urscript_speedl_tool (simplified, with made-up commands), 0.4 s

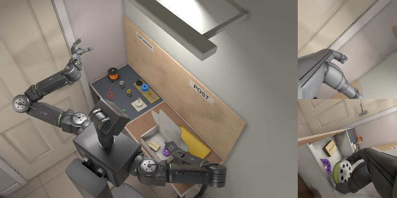R 128 1525 729, 23 89 40, -74 -11 66, 55, tips 13 8 105, 19 76 107, 5 74 105, -9 36 47, -18 35 43. L -353 970 1080, 65 -1 76, 76 -2 -65, 81, tips 13 11 103, 20 -89 104, 5 -89 105, -8 -34 56, -18 -33 50. Base. Camera 1644, -1 81 59, 100 1 0

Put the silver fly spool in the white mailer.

right: speedl(in_tool([0.012, 0.191, 0.136, 0.22, 0.16, -0.12]), a=5)
right: rq_move(128)
right: set_thumb([0.000, 0.000, 0.000])
right: set_index([0.000, 0.000, 0.000])
right: set_middle([0.000, 0.000, 0.000])
right: set_ring([0.000, 0.000, 0.000])
right: set_little([0.000, 0.000, 0.000])
left: speedl(in_tool([0.000, -0.002, -0.001, 0.00, 0.00, 0.00]), a=5)
left: rq_move(0)
left: set_thumb([0.000, 0.000, 0.000])
left: set_index([0.000, 0.000, 0.000])
left: set_middle([0.000, 0.000, 0.000])
left: set_ring([0.000, 0.000, 0.000])
left: set_little([0.000, 0.000, 0.000])
set_base([0.000, 0.000, 0.000])
